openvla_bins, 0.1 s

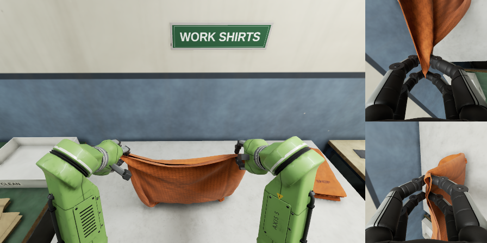R 201 109 562, -1 14 99, 1 99 -13, 0, tips 19 -2 147, 18 12 147, -18 7 148, -18 -7 148. L -210 110 560, -1 13 99, -57 81 -11, 0, tips 20 4 146, 18 -5 147, -18 -7 148, -18 2 146. Base. Head 0 37. Camera 847, 0 -80 -61

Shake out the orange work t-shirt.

128 140 127 123 128 128 1 128 128 128 128 128 128 128 128 128 128 128 128 128 140 127 123 128 128 0 128 128 128 128 128 128 128 128 128 128 128 128 128 128 128 128 128
